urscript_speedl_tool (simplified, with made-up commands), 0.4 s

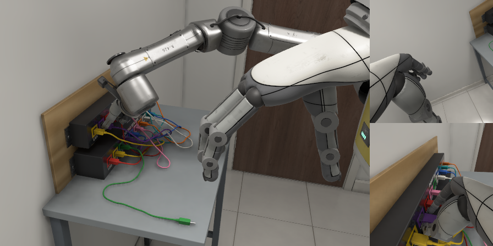R -208 441 843, -62 77 16, 25 0 97, 11, tips 15 31 134, 17 70 136, 7 46 74, -11 44 68. L 97 189 286, 0 100 0, 100 0 -8, 104, tips 9 10 133, 25 -112 135, 6 -113 135, -11 -113 131. Base. Camera 585, 2 46 89, 100 -4 0

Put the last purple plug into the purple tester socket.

right: speedl(in_tool([-0.012, 0.001, -0.009, 0.00, -0.04, -0.02]), a=5)
right: rq_move(228)
right: set_thumb([0.000, 0.000, 0.000])
right: set_index([0.000, 0.000, 0.000])
right: set_middle([0.002, -0.002, 0.009])
right: set_ring([0.000, 0.000, 0.003])
left: speedl(in_tool([0.000, 0.000, 0.000, 0.00, 0.00, 0.00]), a=5)
left: rq_move(0)
left: set_thumb([0.000, 0.000, 0.000])
left: set_index([0.000, 0.000, 0.000])
left: set_middle([0.000, 0.000, 0.000])
left: set_ring([0.000, 0.000, 0.000])
set_base([0.000, 0.000, 0.000])
